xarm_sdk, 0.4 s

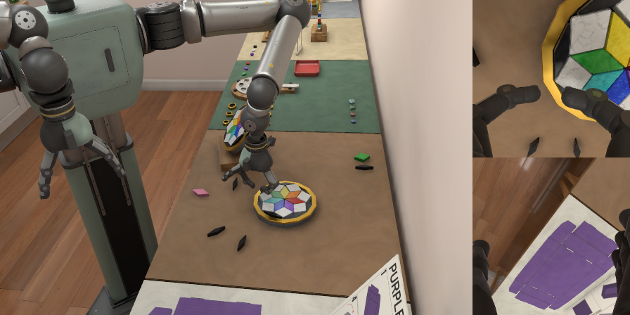R 397 -103 328, 0 0 -100, 0 100 0, 126, tips 0 -75 145, 23 74 147, 0 74 147, -23 74 147. L 335 340 47, -2 -1 -100, 92 39 -2, 19, tips 0 19 129, 23 -102 130, 0 -18 131, -23 -102 129. Base. Camera 1191 -153 851, -73 37 -57, 50 86 -8
right.set_servo_cartesian([397.0, -102.9, 327.9, -179.9, -0.1, 180.0])
right.set_gripper_position(850)
right.move_thumb(0.0, -75.3, 145.1)
right.move_index(23.0, 73.6, 146.7)
right.move_middle(0.0, 73.6, 146.7)
right.move_ring(-23.0, 73.6, 146.7)
left.set_servo_cartesian([335.5, 339.8, 47.4, -178.6, 0.1, 112.9])
left.set_gripper_position(126)
left.move_thumb(0.0, 18.9, 128.9)
left.move_index(23.0, -101.7, 130.0)
left.move_middle(0.0, -17.6, 130.8)
left.move_ring(-23.0, -102.3, 129.1)
base.move(0.0, 0.0, 0.0)

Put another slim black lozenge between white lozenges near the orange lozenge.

right.set_servo_cartesian([398.1, -103.5, 327.6, -180.0, -0.1, 179.9])
left.set_servo_cartesian([359.5, 250.6, 48.2, -177.7, 0.1, 108.4])
left.set_gripper_position(134)
left.move_thumb(0.0, 19.4, 128.9)
left.move_index(23.0, -103.0, 128.8)
left.move_middle(0.0, -17.9, 130.8)
left.move_ring(-23.0, -101.9, 129.4)
